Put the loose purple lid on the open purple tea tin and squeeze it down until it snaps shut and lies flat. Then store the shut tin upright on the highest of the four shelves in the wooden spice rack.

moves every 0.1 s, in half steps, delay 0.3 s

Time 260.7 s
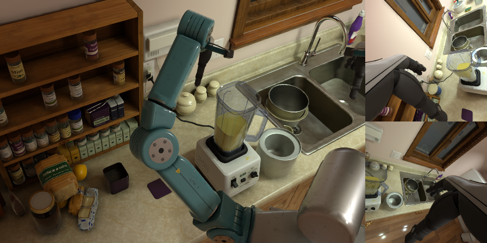C547 R617657435500600500523500597096t515488623i521606624m504606625e645662375 L525675460500600500478500403096t515512623i521394624m504394625e495674388

hold
L497510502502502499500t500494501i500506501m500506500
L490524504506502499500t500489501i500511501m500512500
L479548508512504500500t500489501i500513501m500512500
L469574510516506499500t500498500i500502500m499500500
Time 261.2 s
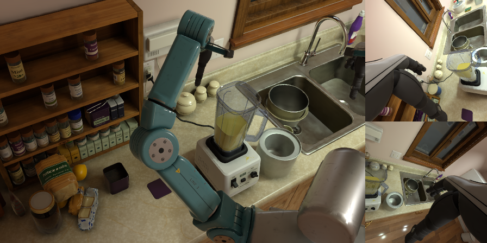C547 R617657435500600500523500597096t515488623i521606624m504606625e645662375 L525676460500600500477500403096t515511624i521396625m504395625e494674388

L463592513518506498500t500486501i500508501m500504500
L463598516518506498500t500497500i500502500
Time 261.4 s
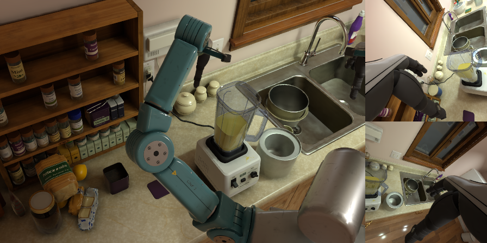C547 R617657436500600500523500597096t515488623i521606624m504606625e644662375 L523681461500600504476504403082t515502624i521405626m504404625e489679387

L466600517516504499500t500497500
L469602514515502502500t500496500i500501500m500502500
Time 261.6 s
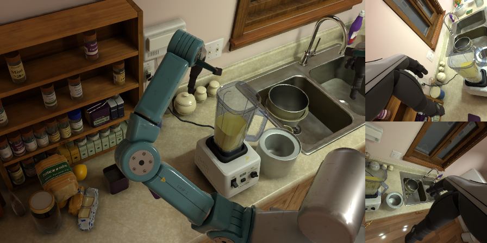C547 R617657435500600500523500597096t515488623i521606624m504606625e644662375 L519691463501599511474511404080t515500625i521407626m504403625e481689386

L471602513514500503500t501479499i500512500m500507500
L472602515511498503500t500497500i500501500m500502500e501676563
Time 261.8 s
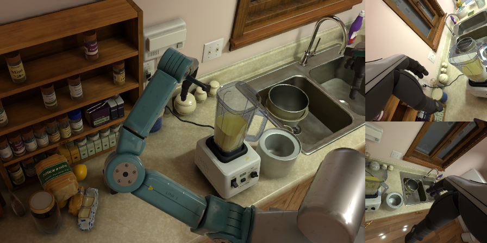C547 R617657436500600500523500597096t515488623i521606624m504606625e644662375 L515701465502598518472517406073t515496625i521409626m504408625e475702387

L473604517509494504500t500507499i500497499e523672556
Re500500500 L473606514506490506500e535652535
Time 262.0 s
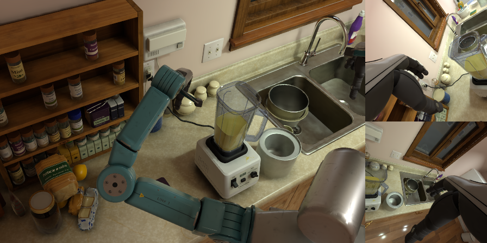C547 R617657435500600500523500597096t515488623i521606624m504606625e644662375 L512712467500597523472523407063t515489625i521413626m504410625e471720391

L475606509503488505500e537628507
L475608509501486506500m500499500
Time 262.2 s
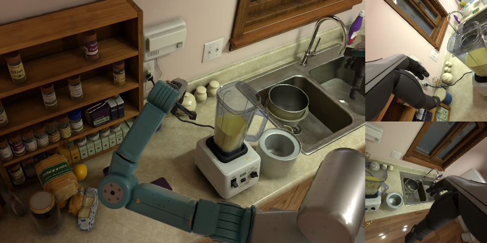C547 R617657436500600500523500597096t515488623i521606624m504606625e645661375 L509723469499596528473527407063t515489625i521412626m504411625e474739398

L477608509500484507500
L480606510498482508500
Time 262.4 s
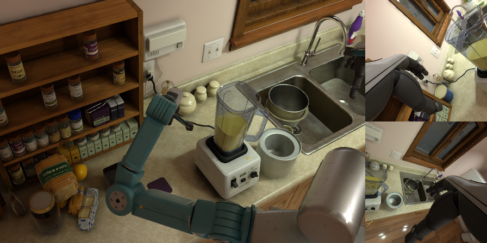C547 R617657436500600500523500597096t515488623i521606624m504606625e645662375 L507735470497595529477528407070t515495624i521410625m504410625e478754400

L485606509496480509500
L486606508494476509500
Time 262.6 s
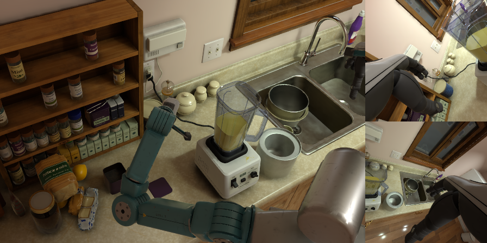C547 R617657435500600500523500597096t515488623i521606624m504606625e645661375 L504746471493595530481528406071t515496624i521410625m504410625e482764396

L490608506492474510500
L491608505492472510500
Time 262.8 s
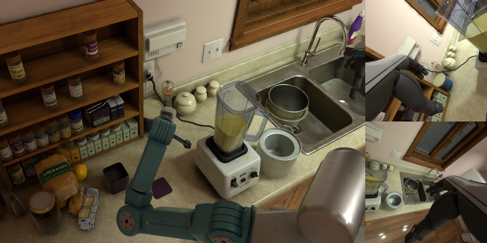C547 R617657436500600500523500597096t515488623i521606624m504606625e645661375 L502758472488595528488526404071t515496624i521410625m504410625e485771392

L494606506490470511500
L494604506487468510500
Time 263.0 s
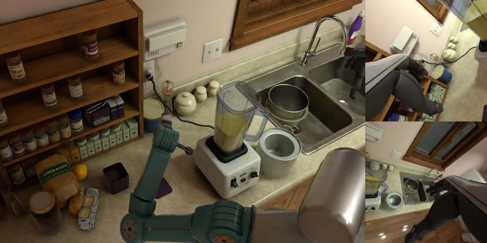C547 R617657435500600500523500597096t515488623i521606624m504606625e645661375 L501769473482596524496523403071t515496624i521410625m504410625e487776388

L498600504487468510500
L499594503487468510500
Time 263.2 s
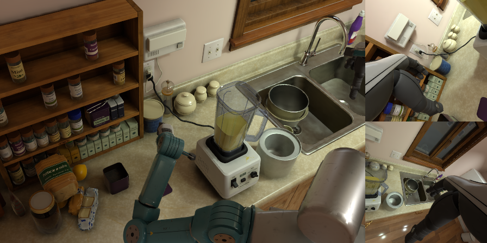C547 R617657435500600500523500597096t515488623i521606624m504606625e645661375 L500781473476596518506520402071t515496624i521410625m504410625e490780385

L501590502487466510500
L501586502486466508500
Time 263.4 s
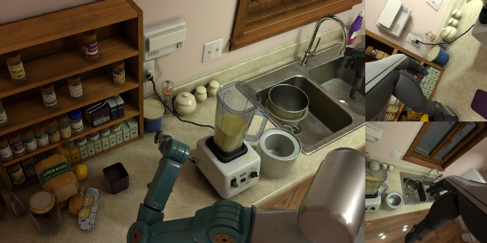C547 R617657436500600500523500597096t515488623i521606624m504606625e645661375 L499792473471595510518515403071t515496624i521410625m504410625e493783385

L503580501486468508500
L503576501486470508500
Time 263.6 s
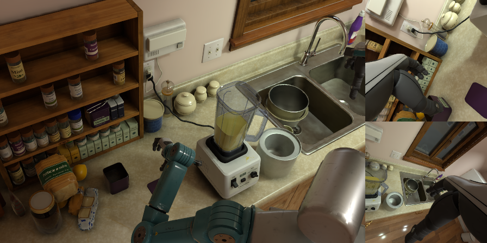C547 R617657435500600500523500597096t515488623i521606624m504606625e645661375 L499802473467594501529512405071t515496624i521410625m504410625e496786386

L503562501488476507500
L503542501491482505500
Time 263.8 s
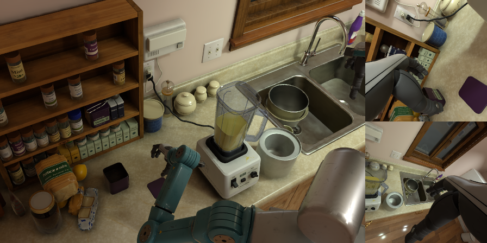C547 R617657436500600500523500597096t515488623i521606624m504606625e645661375 L499811473464593492541508409071t515496624i521410625m504410625e501789389

L502522499495490503500
hold
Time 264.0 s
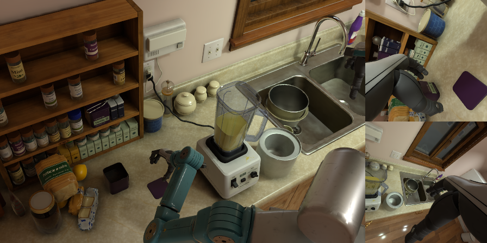C547 R617657436500600500523500597096t515488623i521606624m504606625e645661375 L499818472463591484549505413071t515496624i521410625m504410625e505790392

hold
L500502500
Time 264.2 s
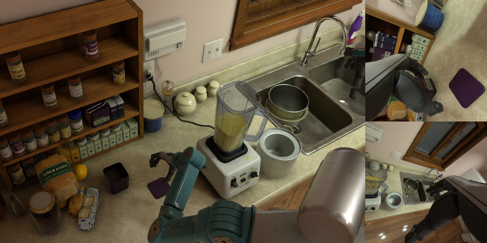C547 R617657436500600500523500597096t515488623i521606624m504606625e645661375 L499821472462591480553504415071t515496624i521410625m504410625e507791393

L501516502
L501532502
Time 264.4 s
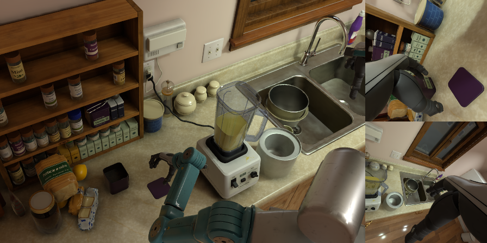C547 R617657436500600500523500597096t515488623i521606624m504606625e645661375 L499821472462590480553503415071t515496624i521410625m504410625e507791393

L501548502
L501558502503500501500
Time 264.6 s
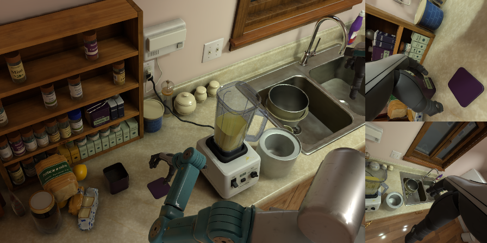C547 R617657436500600500523500597096t515488623i521606624m504606625e645661375 L500822472462591480553504415071t515496624i521410625m504410625e507791393

L501564502
L501562502
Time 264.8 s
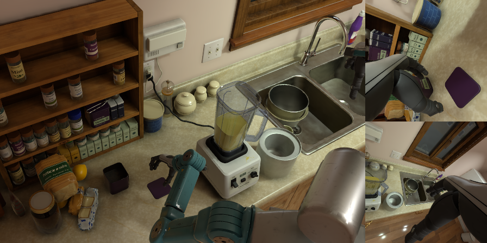C547 R617657436500600500523500597096t515488623i521606624m504606625e645661375 L500827473462591480553503415071t515496624i521410625m504410625e508792392

L502554503e506504499
L501542502
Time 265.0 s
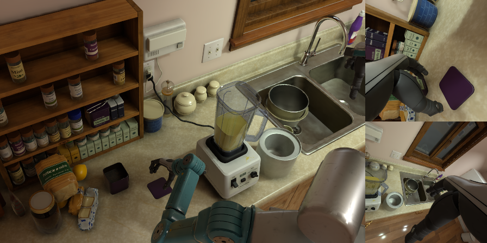C547 R617657436500600500523500597096t515488623i521606624m504606625e645661375 L500834473462591481553504415071t515496624i521410625m504410625e510794391

L501528502
L500518500
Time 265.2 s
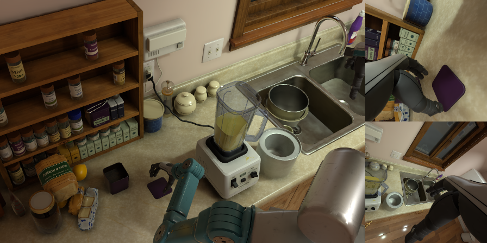C547 R617657436500600500523500597096t515488623i521606624m504606625e645661375 L500840473462591481553504415071t515496624i521410625m504410625e511794391

L500512500
L500510500
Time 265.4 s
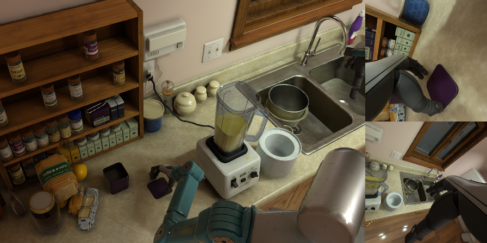C547 R617657436500600500523500597096t515488623i521606624m504606625e645662375 L500844473462591481553505415071t515496624i521410625m504410625e511794391

hold
L502504499500502500500
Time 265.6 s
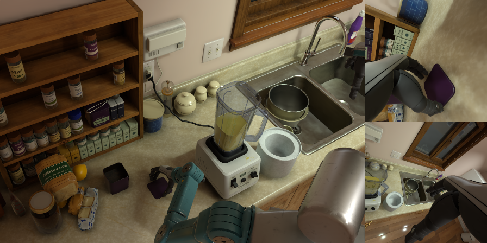C547 R617657436500600500523500597096t515488623i521606624m504606625e645662375 L500845473462591481553505415071t515496624i521410625m504410625e512795391

hold
L499504498
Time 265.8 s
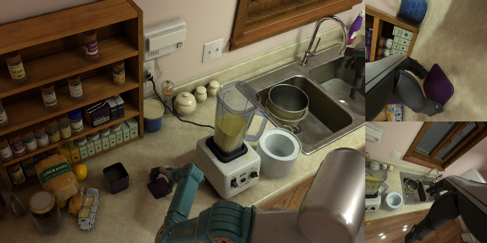C547 R617657435500600500523500597096t515488623i521606624m504606625e645661375 L500845473462591481553505415072t514496624i521410625m504410625e512795391

Lt501496501i500504500m500503500
Lt501493500i500509500m500508500
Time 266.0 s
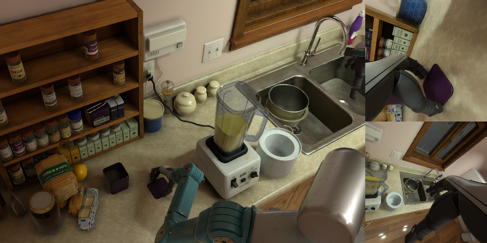C547 R617657435500600500523500597096t515488623i521606624m504606625e645661375 L500845473462591481552505415072t514496624i521410625m504410625e512795391

Lt501493500i500511500m500511500
Lt501490500i500506500m500505500
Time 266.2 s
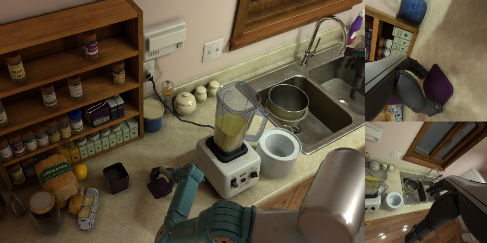C547 R617657435500600500523500597096t515488623i521606624m504606625e645662375 L500845473462591481552505415071t514496624i521410625m504410625e512795391

Lt501494500i500501500m500505500
Lt502492500i500505500m500501499
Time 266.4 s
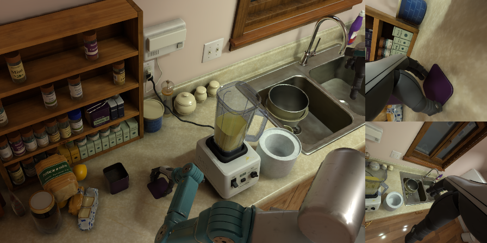C547 R617657435500600500523500597096t515488623i521606624m504606625e645662375 L500845473462591482552505415063t514493624i521414625m504417625e512795391

Lt502485500i500510500m500503499
Lt503478498i500515499m500504499
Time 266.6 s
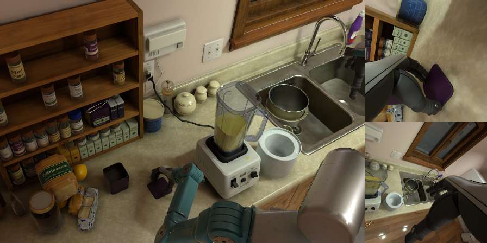C547 R617657435500600500523500597096t515488623i521606624m504606625e645662375 L500845473462591482552505415061t514493624i521414625m504419625e512795391

hold
hold
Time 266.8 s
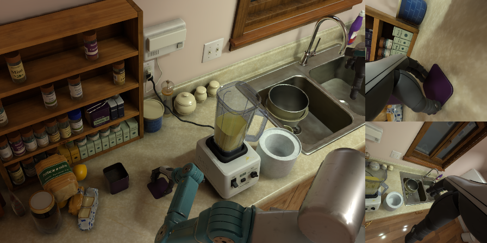C547 R617657435500600500523500597096t515488623i521606624m504606625e645662375 L500845473462591482552505415060t513492624i521413625m504421625e512795391

Lt503479498
hold
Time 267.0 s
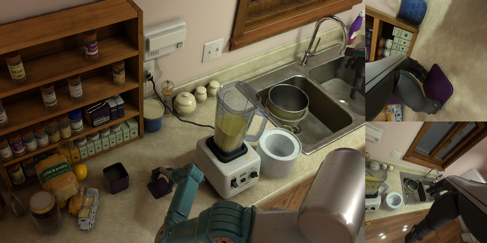C547 R617657435500600500523500597096t515488623i521606624m504606625e645662375 L500845473462591482553505415058t513492624i521413625m504424624e512795391

hold
hold
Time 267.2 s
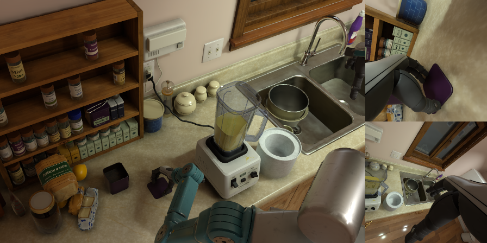C547 R617657435500600500523500597096t515488623i521606624m504606625e645662375 L500845473462591482553505415058t513491624i521413625m504424624e512795391

hold
hold
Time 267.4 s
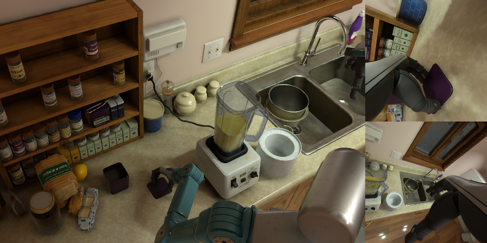C547 R617657435500600500523500597096t515488623i521606624m504606625e645662375 L500845473462591482553505415058t513491624i521413625m504424624e512795391

hold
hold
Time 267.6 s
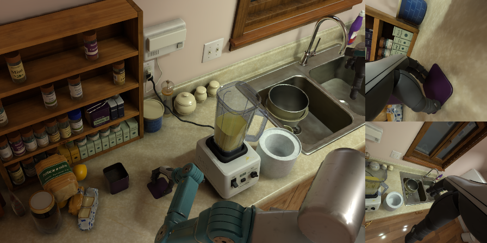C547 R617657435500600500523500597096t515488623i521606624m504606625e645662375 L500845473462591482553505415058t513491624i521413625m504424624e512795391

L500502500
L497490499
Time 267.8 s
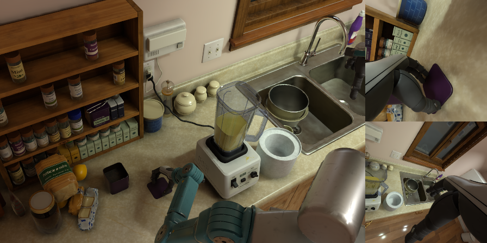C547 R617657435500600500523500597096t515488623i521606624m504606625e645662375 L500845473462591482553505415058t513491624i521413625m504424624e512795391

L497472499
L496442500
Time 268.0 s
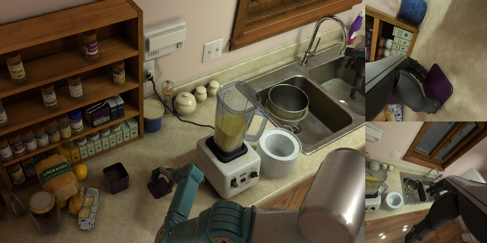C547 R617657435500600500523500597096t515488623i521606624m504606625e645662375 L500845473462591482553505415058t513491624i521413625m504424624e512795391

L493420500
L479412501
